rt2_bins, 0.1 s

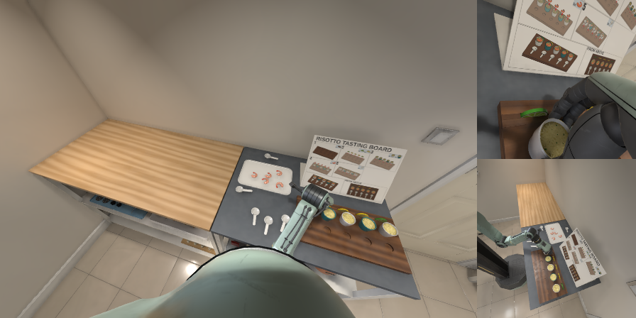R 540 -227 60, -5 2 -100, 73 -69 -5, 50, tips 19 20 149, 31 89 150, 8 89 150, -13 51 67. Base. Camera 107 21 787, 66 18 -73, 26 -96 0

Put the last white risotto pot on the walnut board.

0 127 129 127 128 128 128 177 128 128 128 128 128 128 128 128 128 128 128 128 128 128 128
